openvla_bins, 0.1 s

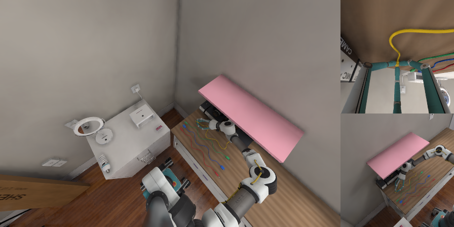R 260 78 1070, -59 -9 81, -77 35 -53, 10, tips 0 -10 198, 8 8 199, -11 7 200. Base. Camera 1758, 0 -47 -88

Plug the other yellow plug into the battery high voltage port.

128 128 128 128 128 128 0 128 128 128 130 127 128 128 128 128 128 128 128
